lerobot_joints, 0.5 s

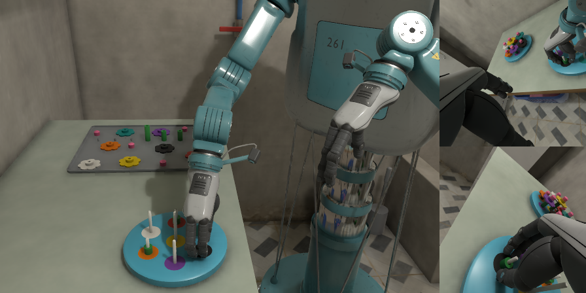R joints 41 8 -46 73 22 -58 13, 553 -34 817, 0 0 -100, 88 47 0, 24, tips 15 27 124, 24 66 126, 7 67 125. L joints 37 29 -47 139 17 -113 58, 388 132 990, 0 0 -100, -100 0 0, 96, tips 15 12 123, 21 -106 124, 4 -106 125. Torso joints 353. Base. Camera 931 357 1290, -65 -61 -44, -69 72 2
{"right_j1.pos": 40.5, "right_j2.pos": 8.3, "right_j3.pos": -45.6, "right_j4.pos": 73.0, "right_j5.pos": 21.7, "right_j6.pos": -57.6, "right_j7.pos": 13.4, "right_grip.pos": 25, "right_thumb_x.pos": 14.9, "right_thumb_y.pos": 27.3, "right_thumb_z.pos": 124.4, "right_index_x.pos": 23.5, "right_index_y.pos": 66.4, "right_index_z.pos": 125.7, "right_middle_x.pos": 6.8, "right_middle_y.pos": 66.8, "right_middle_z.pos": 125.5, "left_j1.pos": 37.4, "left_j2.pos": 29.3, "left_j3.pos": -46.7, "left_j4.pos": 139.0, "left_j5.pos": 17.2, "left_j6.pos": -112.7, "left_j7.pos": 58.4, "left_grip.pos": 100, "left_thumb_x.pos": 15.2, "left_thumb_y.pos": 12.0, "left_thumb_z.pos": 123.1, "left_index_x.pos": 21.2, "left_index_y.pos": -105.7, "left_index_z.pos": 124.2, "left_middle_x.pos": 4.1, "left_middle_y.pos": -106.2, "left_middle_z.pos": 125.3, "t1.pos": 352.7, "forward.pos": 0.0, "left.pos": 0.0, "turn_left.pos": 0.0}

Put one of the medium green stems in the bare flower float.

{"right_j1.pos": 40.9, "right_j2.pos": 10.9, "right_j3.pos": -44.4, "right_j4.pos": 81.2, "right_j5.pos": 23.0, "right_j6.pos": -64.5, "right_j7.pos": 14.4, "right_grip.pos": 26, "right_thumb_x.pos": 15.0, "right_thumb_y.pos": 27.4, "right_thumb_z.pos": 124.4, "right_index_x.pos": 23.5, "right_index_y.pos": 67.1, "right_index_z.pos": 125.7, "right_middle_x.pos": 6.8, "right_middle_y.pos": 66.4, "right_middle_z.pos": 125.5, "left_j1.pos": 37.5, "left_j2.pos": 29.2, "left_j3.pos": -46.7, "left_j4.pos": 139.0, "left_j5.pos": 17.2, "left_j6.pos": -112.8, "left_j7.pos": 58.4, "left_grip.pos": 100, "left_thumb_x.pos": 15.2, "left_thumb_y.pos": 12.0, "left_thumb_z.pos": 123.1, "left_index_x.pos": 21.2, "left_index_y.pos": -105.7, "left_index_z.pos": 124.2, "left_middle_x.pos": 4.1, "left_middle_y.pos": -106.2, "left_middle_z.pos": 125.3, "t1.pos": 352.7, "forward.pos": 0.0, "left.pos": -0.1, "turn_left.pos": 0.0}
